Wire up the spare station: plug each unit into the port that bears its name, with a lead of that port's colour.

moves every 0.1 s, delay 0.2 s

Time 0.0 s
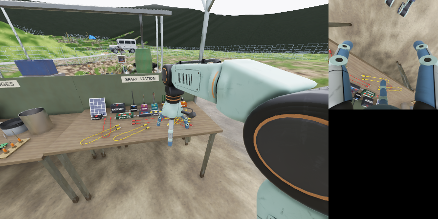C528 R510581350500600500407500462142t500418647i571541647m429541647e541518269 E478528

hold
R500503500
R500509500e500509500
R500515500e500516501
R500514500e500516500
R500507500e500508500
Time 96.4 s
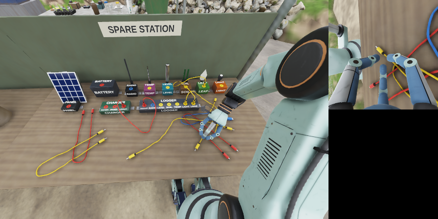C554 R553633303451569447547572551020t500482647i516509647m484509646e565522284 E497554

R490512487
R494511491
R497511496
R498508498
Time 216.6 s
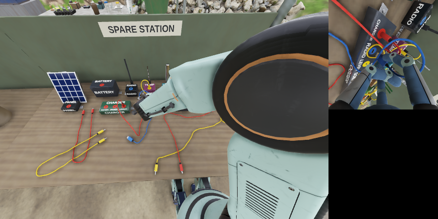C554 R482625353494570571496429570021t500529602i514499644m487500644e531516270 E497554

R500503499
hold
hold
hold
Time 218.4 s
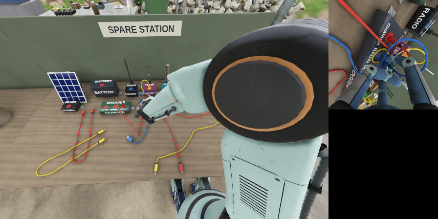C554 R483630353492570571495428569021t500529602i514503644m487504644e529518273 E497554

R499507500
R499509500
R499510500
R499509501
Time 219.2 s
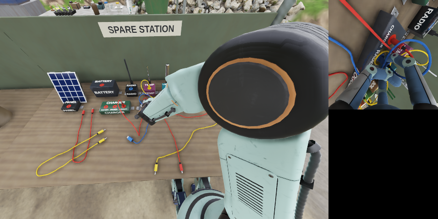C554 R483632353492569572495428569022t500529602i514503644m487504644e528519275 E497554

R500500502
R500499503
R499498502
hold
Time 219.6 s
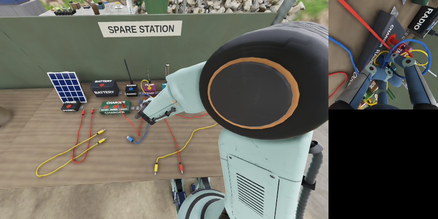C554 R483632353492570571495428570021t500529602i514502644m487503644e528519274 E497554

R500499501
hold
hold
Rt500487522i502506503m497506504
Rt500451544i510512504m489511504
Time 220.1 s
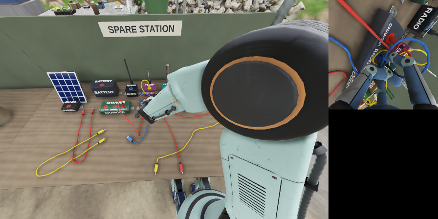C554 R483631353492570571495429570021t500529602i514500644m487500643e529519274 E497554

Rt500452539i511514504m488513504
Rt500459522i508515501m492512501
R499506500t500459518i503508500m499504500
R499504499t500462512i499502499m502500499
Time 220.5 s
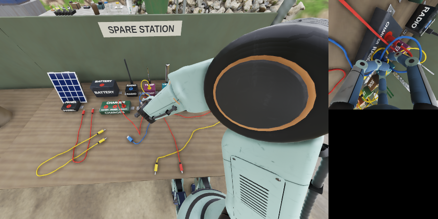C554 R483629353492570571495428569017t500500635i522511647m478511647e529518273 E497554

R501490488t500485504i498498499
R502480477499501500500i498497500
R502470474498504503500t500496501m501499500
R502466477495508507500t500505500i499498500
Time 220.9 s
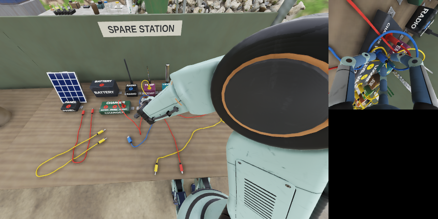C554 R483627349492570571495429570039t500469647i522515646m478513647e531517271 E497554

R502470484490514511500t500508500
R500477491487518515500t500507500
R499483495485518518500
R499485495485518519500
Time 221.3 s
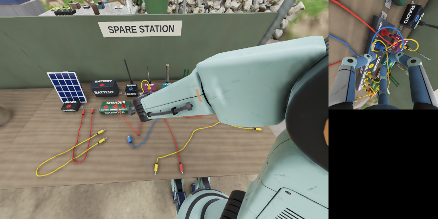C554 R484614341494576565515437576034t500474647i521513647m479512647e539510261 E497554

R499486495485517519500
R498488494485517520500
R497490494485517521500
R497491493485517522500
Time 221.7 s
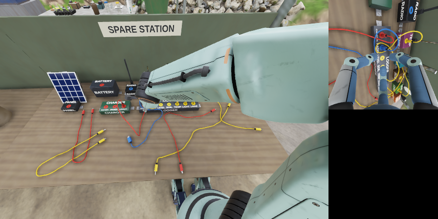C554 R483608339486586549550463579032t500476647i521512647m479512647e544508257 E497554

R497493492486516521500
R496493491486516522500
R496495490486515522500
R495496489486515522500
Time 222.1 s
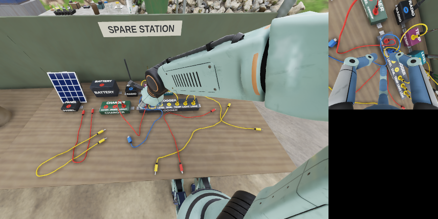C554 R482604335469588536575499567032t500476647i521512646m479512647e548507254 E497554

R493498487487516521500
R492500485487517521500
R491502483486517520500
R490503482487516519500
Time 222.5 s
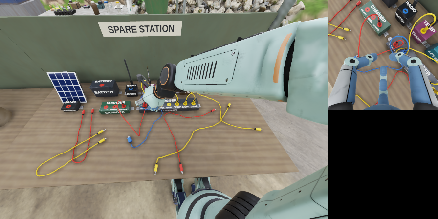C554 R479603330450582529583535544032t500476647i521512647m479512647e551506251 E497554

R489506480487516518500
R487510477486516516500
R485514474485515514500
R484519472485514511500
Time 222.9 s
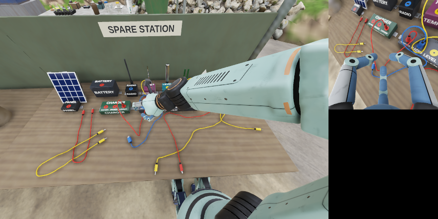C554 R475605322436572528577563514032t500476647i521512647m479512647e553505248 E497554

R483526470485513508500
R483532469485510505500
R485534474490506503500
R488535481495503501500
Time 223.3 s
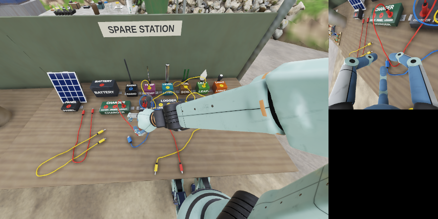C554 R468614309432569526567572484032t500476647i521512647m479512647e551506250 E497554

R493533489
R497529494
R499518497
R500509499
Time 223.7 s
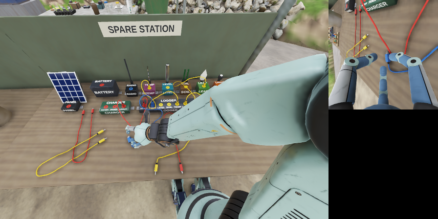C554 R464629301432570524566572476032t500476647i521512646m479512647e542509259 E497554

R500503500
hold
hold
hold
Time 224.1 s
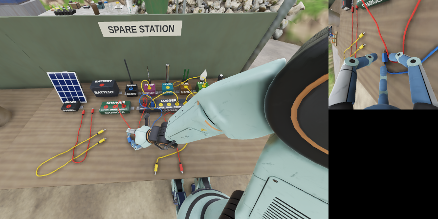C554 R463633300432569524565572477032t500476647i521512646m479512647e538511263 E497554

hold
R499499498507489498500
R498499497513478496500
R499499498516472495500
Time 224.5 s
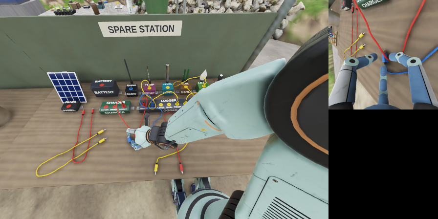C554 R463632300432569523566572478032t500476647i521512646m479512647e538511263 E497554

R499500499516471495500
R499500499517470496500
R498499499517470496500
R499500499517470496500
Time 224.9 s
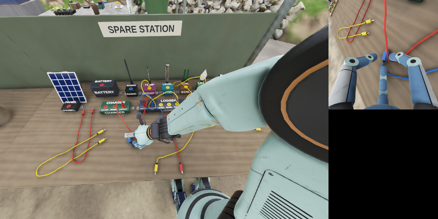C554 R462632299429570511570567525032t500476647i521512646m479512647e539512265 E497554

R499500500517471496500
R499500500517470495500
R498500500517470495500
R498500500517470495500
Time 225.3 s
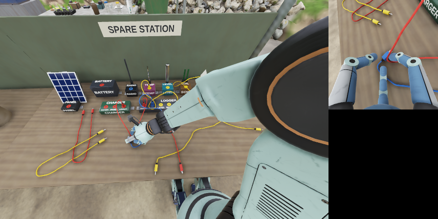C554 R462632299432573498552551569032t500476647i521512646m479512647e538513267 E497554

R498500499517470495500
R499499499517470495500
R498499499517469495500
R498500499517469495500
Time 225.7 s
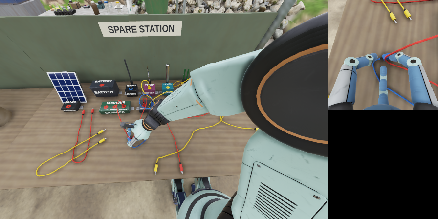C554 R461632298441580488517527595032t500476647i521512646m479512647e537514268 E497554

R498500500516470495500
R498500499516469494500
R498500499516470494500
R498500499517470494500
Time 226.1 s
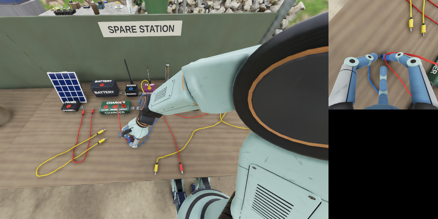C554 R461632298453587484472503596032t500476647i521512646m479512647e535514268 E497554

R498499499517470493500
R498499499516469493500
R498500499516470492500
R498500499516470492500
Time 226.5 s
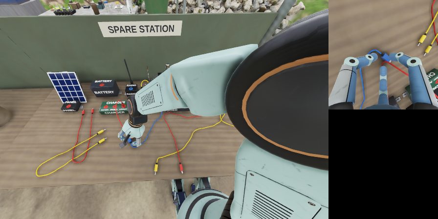C554 R460632298468594489432486572032t500476647i521512646m479512647e532514267 E497554

R498500499516470492500
R498500499515469492500
R498500498515469491500
R499501498516470490500
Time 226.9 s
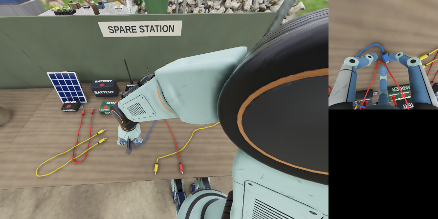C554 R460632298482598500406483530032t500476647i521512646m479512647e529514265 E497554

R499501498516470490500
R498500499515470490500
R498500499515470490500
R499500499515470490500
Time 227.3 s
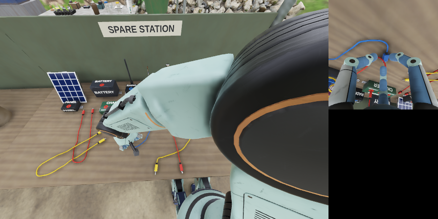C554 R459632298492598517402496481032t500476647i521512646m479512647e526514262 E497554

R499500498515470489500
R499500498514470489500
R499501498515470489500
R499501499515470489500
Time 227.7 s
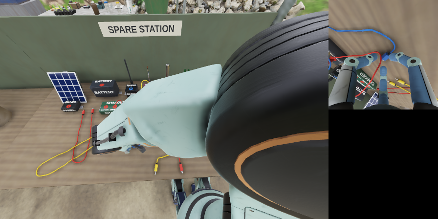C554 R459632298495593536421519441032t500476647i521512646m479512647e523514260 E497554

R499501499514470489500
R499501499514471488500
R499501498515471488500
R500501498515470489500
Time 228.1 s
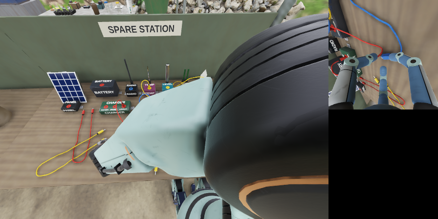C554 R458632297490585552459544420032t500476647i521512646m479512647e522514257 E497554

R500500498514470489500
R501500498514470489500
R501501498514472490500
R501501498509482494500
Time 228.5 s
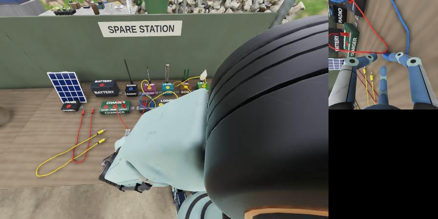C554 R458632297477575562505564423032t500476647i521512646m479512647e521514256 E497554

R500500499503494498500
hold
hold
hold
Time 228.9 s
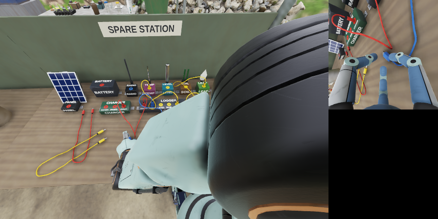C554 R458632296469571564526571434032t500476647i521512646m479512647e522513256 E497554

Rt500520497i498498500m503498500
Rt500529487
Rt500533477
Rt500530471
Rt500522475i499500500
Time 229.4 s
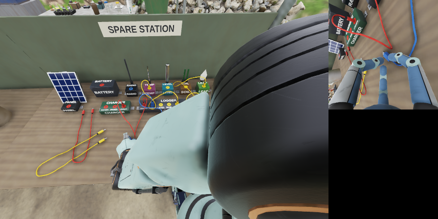C554 R458632296469571564526571434014t500499639i519511646m481511647e522513256 E497554

Rt500515481
Rt500507486
hold
Rt500500494
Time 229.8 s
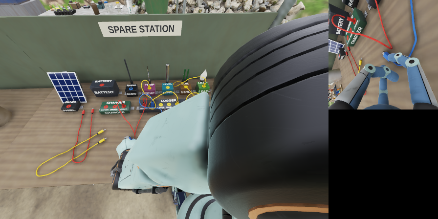C554 R458632296469571564526571434030t500527609i518510646m482510647e522513256 E497554

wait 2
Rt500500499
R500501500
R498503503501498499500
R497505506502496498500t500500501
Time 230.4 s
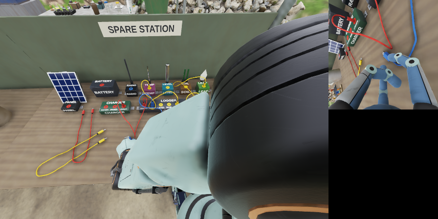C554 R458632296469571564526571434030t500528600i518510646m482510647e522513256 E497554

R496505507502496498500
R496505506502496498500t500500502
R498506504
R499508501
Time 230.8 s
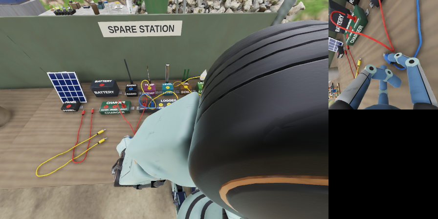C554 R457634298468570564531572437030t500528601i518510646m482510647e520515258 E497554

R500508500
R500508500
R500508500
R500507500
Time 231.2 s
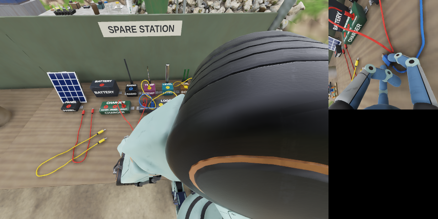C554 R456638299467570564532572438030t500528602i518510646m482510647e517516259 E497554

R500506500
R500506500
R500506500i500501501
R500506501i501504502m499505501
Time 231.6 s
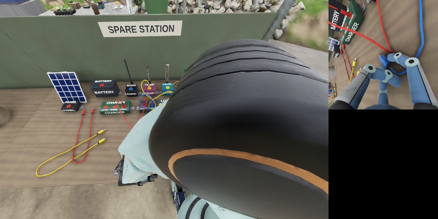C554 R456640299467570564532572438029t500528602i518509646m482509646e514518260 E497554

R500506501i501508503m499509502
Ri502512504m498513503
R499505501i503516504m498517503
Ri504520504m498521503
